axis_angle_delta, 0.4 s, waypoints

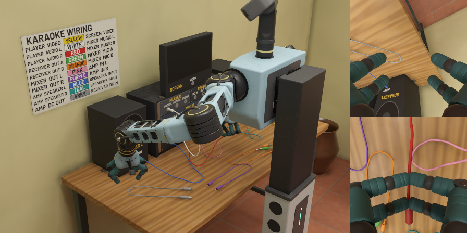R 303 -147 102, 2 14 -99, 100 -7 1, 0, tips 19 -4 109, 19 6 110, -19 6 106, -19 -7 106. L 291 485 192, 27 -16 -95, 51 86 0, 57, tips 19 36 119, 19 -37 119, -19 -37 119, -19 36 119. Base. Camera -705 1323 1015, 61 -67 -41, -74 -67 -1

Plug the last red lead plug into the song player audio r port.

right position: 9.7 4.5 8.1; rotation: -0.11 -0.03 0.99 54.3; thumb: 0.0 1.3 -1.2; index: 0.0 -1.9 -2.0; middle: 0.0 -1.2 -1.1; ring: 0.0 1.3 -1.1
left position: 0.0 0.1 -0.1; rotation: -0.58 0.41 0.71 0.5; gripper: 5.7; thumb: 0.0 0.0 0.0; index: 0.0 0.0 0.0; middle: 0.0 -0.1 0.1; ring: 0.0 0.0 0.0
base: 0.0 0.0 0.0
